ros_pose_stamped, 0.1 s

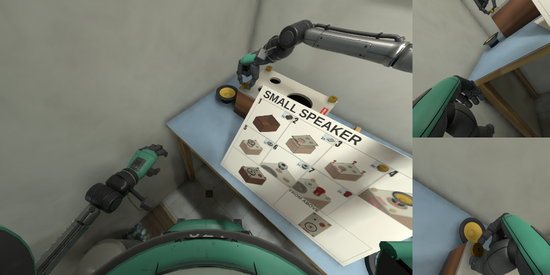R 620 -156 155, 0 -1 -100, 77 64 -1, 15, tips 17 25 124, 15 66 126, 7 45 69, -10 42 62, -21 40 56. L 369 166 -6, 39 -15 -91, -84 35 -41, 46, tips 15 -17 124, 21 -77 125, 4 -77 125, -13 -77 121, -27 -79 109. Base. Head 0 50. Camera 122 -10 526, 56 1 -83, 0 -100 -1
right_pose: {position: {x: 0.6205, y: -0.1560, z: 0.1547}, orientation: {x: -0.427, y: -0.904, z: 0.003, w: 0.000}}
right_gripper: {position: 0.0150}
right_thumb: {thumb_x: 0.0169, thumb_y: 0.0254, thumb_z: 0.1243}
right_index: {index_x: 0.0149, index_y: 0.0656, index_z: 0.1257}
right_middle: {middle_x: 0.0068, middle_y: 0.0453, middle_z: 0.0694}
right_ring: {ring_x: -0.0097, ring_y: 0.0419, ring_z: 0.0621}
right_little: {little_x: -0.0210, little_y: 0.0403, little_z: 0.0561}
left_pose: {position: {x: 0.3691, y: 0.1659, z: -0.0057}, orientation: {x: -0.545, y: 0.812, z: -0.172, w: 0.122}}
left_gripper: {position: 0.0455}
left_thumb: {thumb_x: 0.0152, thumb_y: -0.0168, thumb_z: 0.1242}
left_index: {index_x: 0.0211, index_y: -0.0773, index_z: 0.1249}
left_middle: {middle_x: 0.0039, middle_y: -0.0772, middle_z: 0.1255}
left_ring: {ring_x: -0.0126, ring_y: -0.0772, ring_z: 0.1215}
left_little: {little_x: -0.0273, little_y: -0.0793, little_z: 0.1094}
base: {forward: 0.0000, left: 0.0000, turn_left: 0.000}
head: {pan: -0.002, tilt: 0.872}

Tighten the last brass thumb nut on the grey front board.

right_pose: {position: {x: 0.6204, y: -0.1560, z: 0.1547}, orientation: {x: -0.427, y: -0.904, z: 0.003, w: 0.000}}
right_gripper: {position: 0.0164}
right_thumb: {thumb_x: 0.0084, thumb_y: 0.0250, thumb_z: 0.1238}
right_index: {index_x: 0.0234, index_y: 0.0656, index_z: 0.1252}
right_middle: {middle_x: 0.0068, middle_y: 0.0452, middle_z: 0.0694}
right_ring: {ring_x: -0.0097, ring_y: 0.0419, ring_z: 0.0614}
right_little: {little_x: -0.0206, little_y: 0.0404, little_z: 0.0562}
left_pose: {position: {x: 0.3690, y: 0.1657, z: -0.0059}, orientation: {x: -0.545, y: 0.812, z: -0.172, w: 0.122}}
left_gripper: {position: 0.0458}
left_thumb: {thumb_x: 0.0152, thumb_y: -0.0166, thumb_z: 0.1242}
left_index: {index_x: 0.0212, index_y: -0.0780, index_z: 0.1257}
left_middle: {middle_x: 0.0044, middle_y: -0.0776, middle_z: 0.1254}
left_ring: {ring_x: -0.0126, ring_y: -0.0773, ring_z: 0.1214}
left_little: {little_x: -0.0278, little_y: -0.0790, little_z: 0.1090}
